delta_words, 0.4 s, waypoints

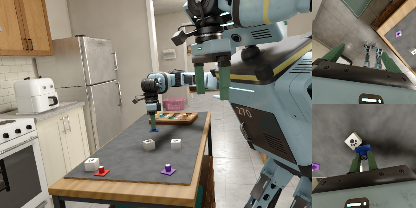R -43 320 1130, -2 100 1, 3 -1 100, 21. L 129 88 566, 0 100 0, -26 0 97, 110. Base. Camera 1275, -2 18 98, 100 10 0

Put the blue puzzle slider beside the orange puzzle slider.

R right 66 away 132 tipaway 1 ccw 18 tipleft 1 close 6 L right 0 tipaway 0 B500500500
